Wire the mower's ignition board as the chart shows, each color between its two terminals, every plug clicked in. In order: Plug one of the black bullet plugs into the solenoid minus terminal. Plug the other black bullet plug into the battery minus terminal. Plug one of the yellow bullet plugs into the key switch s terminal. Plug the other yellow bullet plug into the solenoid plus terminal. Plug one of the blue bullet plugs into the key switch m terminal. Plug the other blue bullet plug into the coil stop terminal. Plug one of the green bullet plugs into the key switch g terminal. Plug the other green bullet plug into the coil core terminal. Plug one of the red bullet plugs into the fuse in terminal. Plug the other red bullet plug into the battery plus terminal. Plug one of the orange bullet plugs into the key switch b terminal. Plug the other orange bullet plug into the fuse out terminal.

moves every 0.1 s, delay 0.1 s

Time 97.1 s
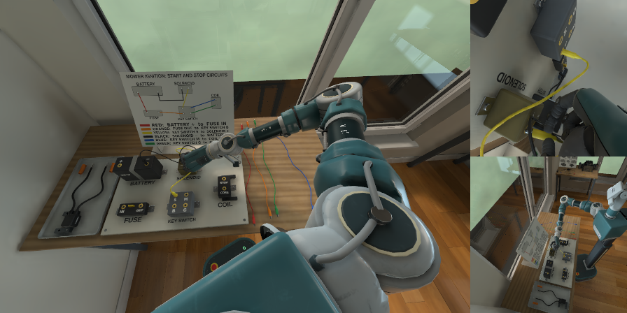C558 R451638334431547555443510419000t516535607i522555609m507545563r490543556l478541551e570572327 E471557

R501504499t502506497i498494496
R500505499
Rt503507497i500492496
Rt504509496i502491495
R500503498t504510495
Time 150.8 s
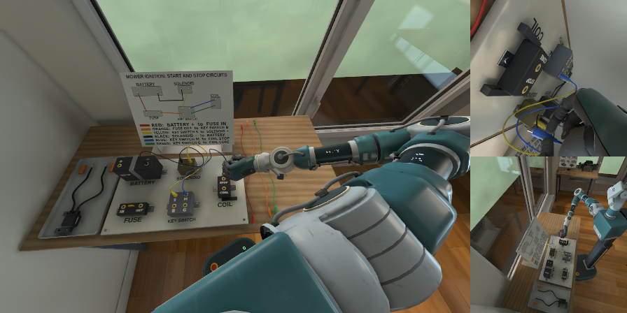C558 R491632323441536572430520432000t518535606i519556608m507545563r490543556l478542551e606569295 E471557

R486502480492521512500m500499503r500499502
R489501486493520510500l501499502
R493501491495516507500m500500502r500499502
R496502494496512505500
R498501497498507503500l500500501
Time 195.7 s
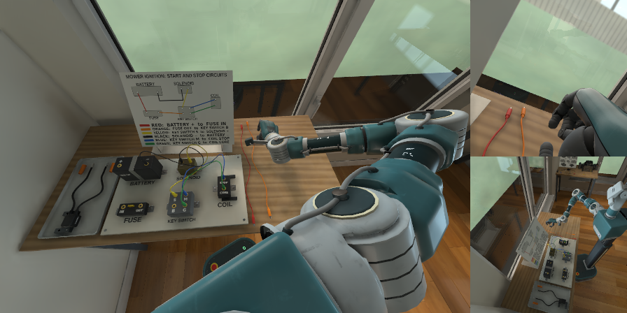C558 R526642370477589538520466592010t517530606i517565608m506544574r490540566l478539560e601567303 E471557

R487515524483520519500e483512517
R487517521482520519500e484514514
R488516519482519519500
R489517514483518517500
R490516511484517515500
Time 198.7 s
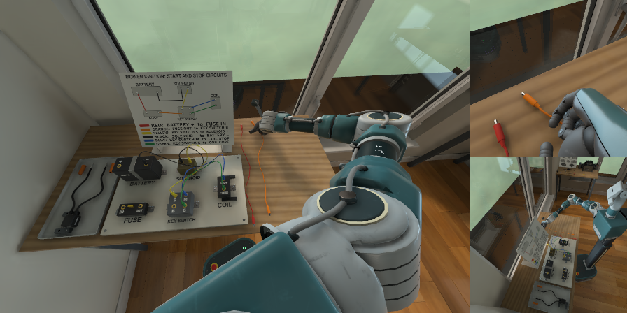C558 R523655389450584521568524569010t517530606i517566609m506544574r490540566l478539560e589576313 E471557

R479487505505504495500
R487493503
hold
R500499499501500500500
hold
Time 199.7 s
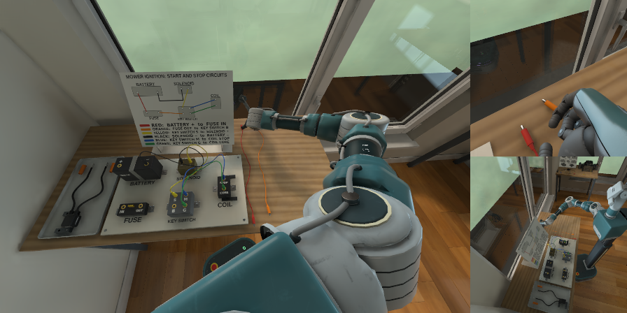C558 R514654393454585525571519567011t517529607i517566608m506544574r490540566l478539560e581581317 E471557

R487512509e483507508
R491512506i500499500
R494512503500501500500
R497510500
R499509499
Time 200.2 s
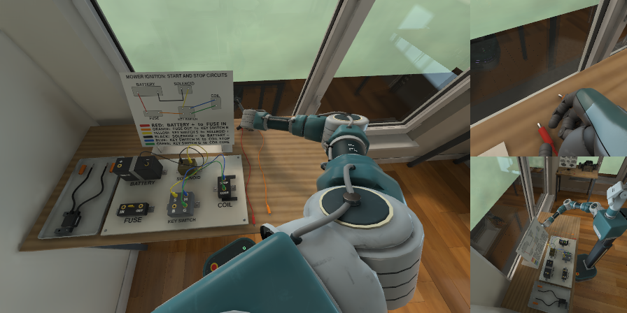C558 R510661397454585525572520567011t517528607i517565608m506544574r490540566l478539560e575585319 E471557

R500508499
hold
R500501499
Ri500501500
hold
Rt500503499i500498500
Rt500505499i500496500
hold
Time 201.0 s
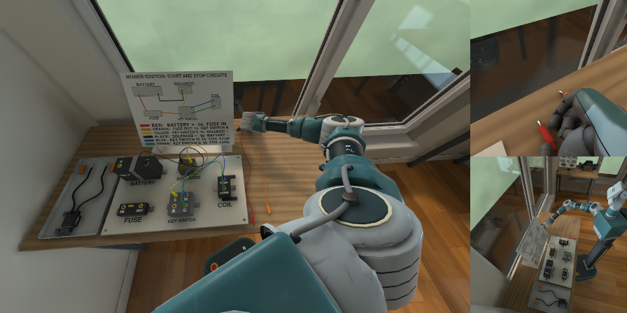C558 R510663397454585525572519567009t517530607i518564607m506544574r490540566l478539560e574586319 E471557

Ri500495500
Rt501502500i501496500
Ri501495500
Rt500499500i500495500
Ri499500500
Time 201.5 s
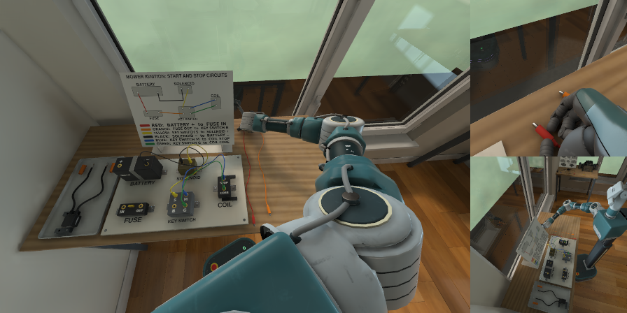C558 R510663397454585525572519567002t518534606i519558608m506544574r490540566l478539560e574586319 E471557

Rt500502499i500499499m500500499r500500499l500500499
Rt501505498i501497498m500500497r500500497l501500497
Rt501505498i501496498
Rt501505498i501495498m500500497r500500497l501501497
Rt500504499i500496499m500500497r500500497l501501497
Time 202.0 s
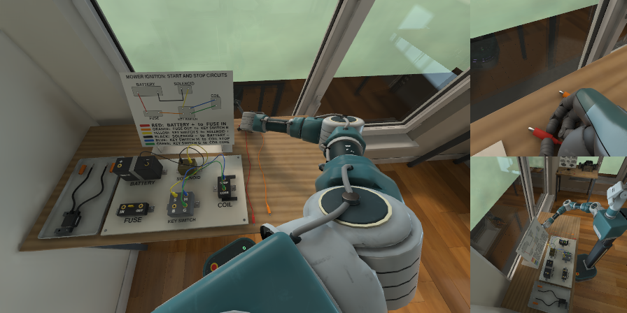C558 R510663397454585525572519567001t518534606i519556607m506544572r490540563l479539557e574586319 E471557

Rm500500497
Rt500504498m500500497r500500497l500500498
Rt500502499i500498499m500500497l500500498
R500497498m500500497r499501498l500501499
R502492498m500500499l500501500
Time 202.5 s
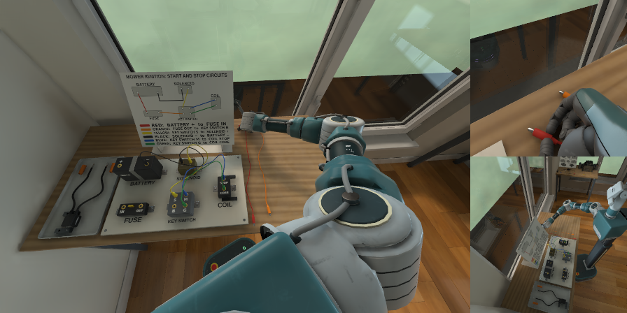C558 R510663397454585525572520567000t518534606i519556608m507544567r490540559l479540553e574586319 E471557

R509485499
R518479498
R523475494499499499500
R522473490496498497500
R521468483494497494500t500503498r500501501
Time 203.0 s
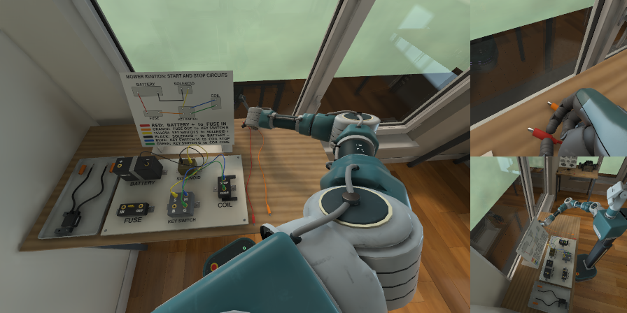C558 R517654395454586524572520567000t518534606i519556608m507544566r490541559l479541553e583579316 E471557

R523461476492495491500i501497498r500501500
R522455467490492489500t500504498m500500499r500501499l500500499
R518451459489489488500i501496498m500501498r500501498
R512451453489486488500t500505497r500501498l500501498
R507452449489484488500t501506497i501495497m500501498r500501498
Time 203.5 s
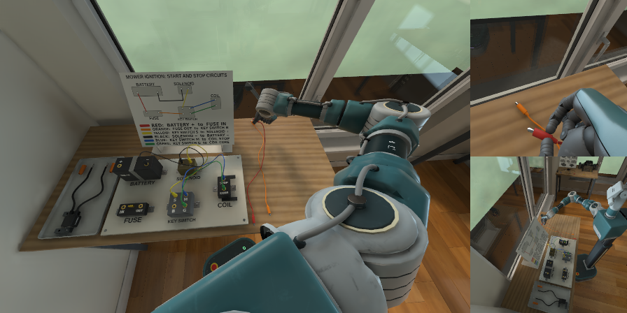C558 R528633379468595504566519573001t518535606i519556608m507544565r490542558l478541553e595565310 E471557

R502455448489482488500
R497459447489480489500t501507498i501494497
R491463447489477489500m500500499
R487466447490475489500
R481471449491472490500
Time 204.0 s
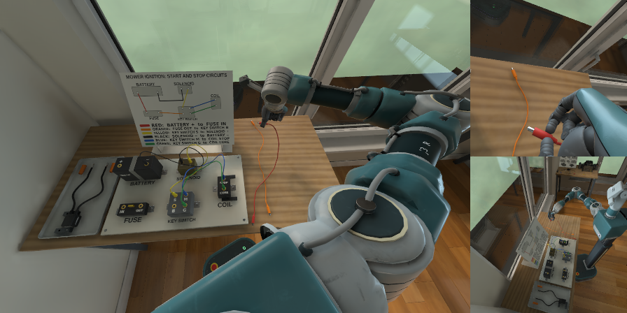C558 R528611352490597480541523589000t518535607i519556608m507545563r490543556l478542551e599558306 E471557

R477476451492470491500e491496511
R473483455493468492500
R470488459494468492500
R465494464495466494500
R459499469496465495500
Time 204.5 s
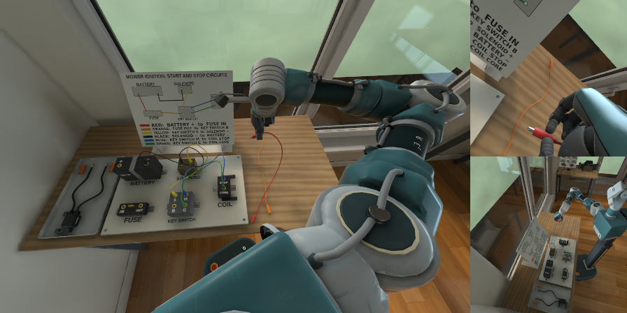C558 R517601329519594471493531595000t518535607i519556608m507545563r490543556l478542551e590559316 E471557

R455504474497465497500
R453507478498467499500t500505497i500495497r500500499l500500499
R452510476498468500500e461510522
R451512472497467501500i501494497
R454513467497468501500t501506496i502493496
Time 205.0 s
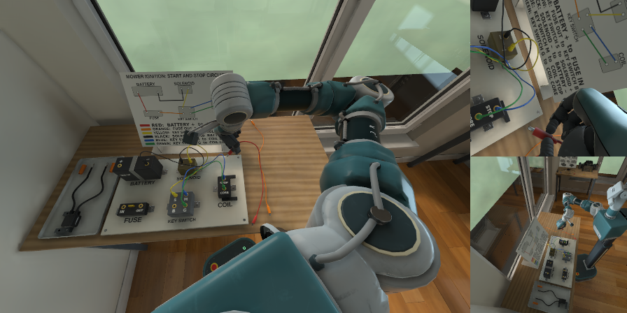C558 R494605316537592485441536572000t518535607i519556608m507545563r490543556l478542551e567565329 E471557

R459512463496470501500
R464512457495471500500
R468512451494471500500i500494496
R470513446494470500500t501506498i500494497
R470512443494470501500t500506497i500494496
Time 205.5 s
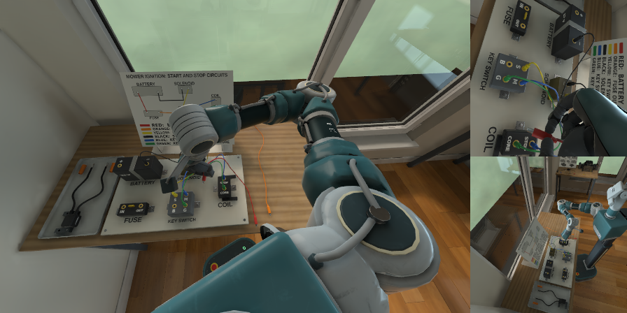C558 R475611296541591499412540527001t518535606i519556608m507545563r490543556l478542550e542573334 E471557

R465512447497472503500e446513497
R458512455501475507500t501507497e446510493
R449512468506480511500
R443512480510484514500
R439512492514488515500
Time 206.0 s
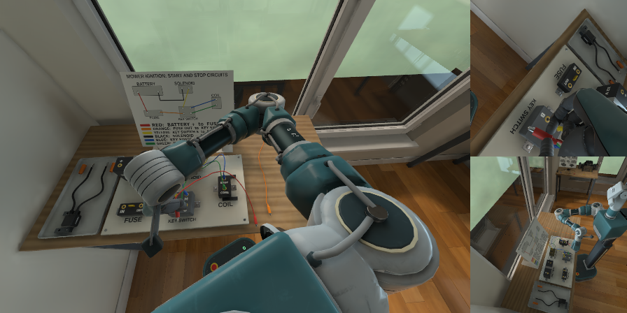C558 R453618274528594517406531487001t518535607i519556608m507545563r490543556l478542550e514579330 E471557

R437513500517491516500
R438513506520494516500
R441514509522496515500e465498484
R444514513523498514500e466496483
R446514515525499514500e472511479
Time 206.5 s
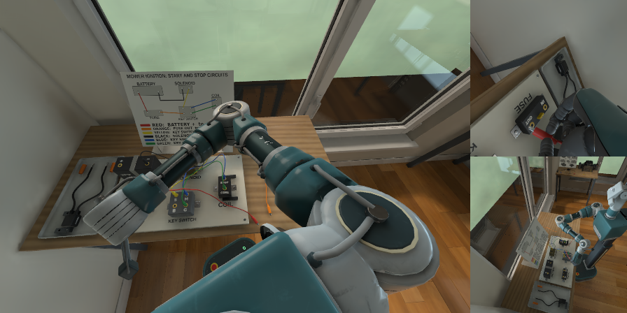C558 R421625277501586550403513480001t518535607i519556608m507545563r490543556l478542550e494578321 E471557

R451516517526500513500e480529474
R459519517527501512500e487540470
R468520516527501510500e493539471
R477520513525501508500e497536473
R485515509520500507500e501529479
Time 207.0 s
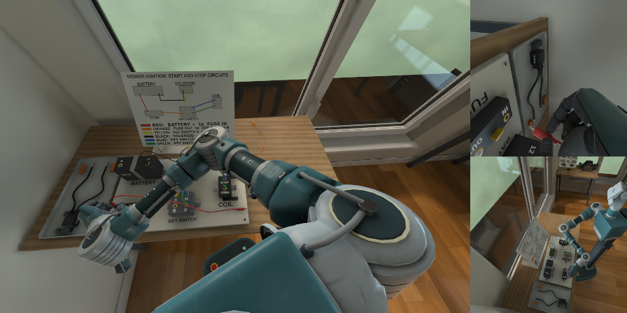C558 R399633286487554583401503483000t518535607i519556608m507545563r490543556l478542550e487595307 E471557

R492510506514500505500e504523484
R497505504508500503500e504514491
R499503502504500502500t500505497i501495498
Rt500503498i501497499r500500501l501500501
Rm500499502r500500502l501499502
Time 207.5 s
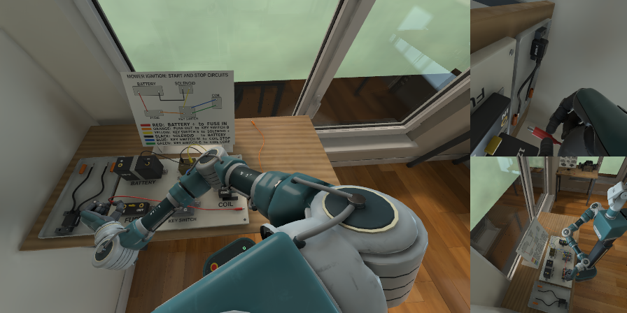C558 R395636289485538591401500483000t518535607i519556608m507545563r490543556l478542550e488602302 E471557

R501499500m500499503r500499502
Ri500497498r500499502l501499502
R501502500501500499500t500504498i500496497
R501511500502500495500t500506497i501495496m500500499r500501500l500501500e502509493
R501519500503500493500i501494497m500501498r500501498l500501499e504516488
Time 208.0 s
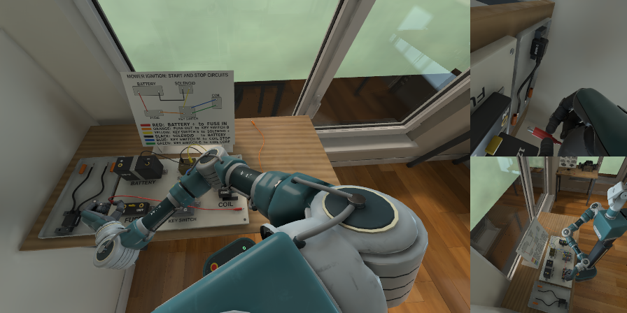C558 R395637289485537592401501483000t518535606i519556608m507544566r490542559l479541553e488603301 E471557

R501519500l500501498e505516488
R500514500501500499500e505512491
R500510500m500500499e505510492
R501508499e505509494
R501504499e503505496
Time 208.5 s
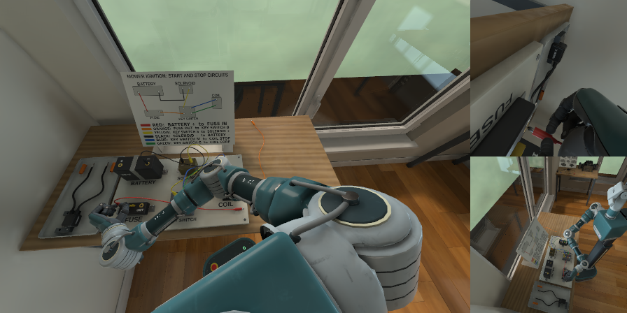C558 R395645289487535593402507484000t518535606i519556608m507545563r490543557l478542551e491610296 E471557

Rt501507497i502493496r499501499
Rt502508496i502492495
Rt502510495i502491494
Ri501490494
Rt502511494i501489493
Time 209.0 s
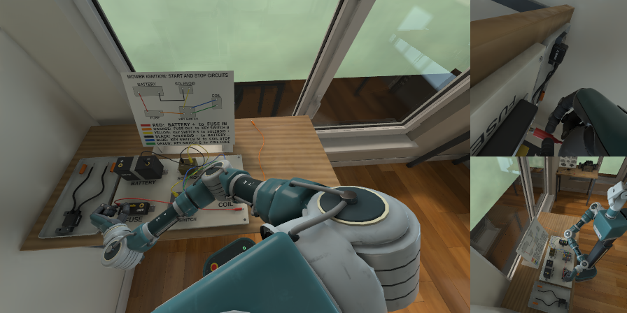C558 R395646289487535593402507483000t517535606i520556608m507545563r490543556l478542551e491610296 E471557

Rt502512494i502488493
hold
Ri500488492
Rt504518489i504483487
Rt504522486i505479484
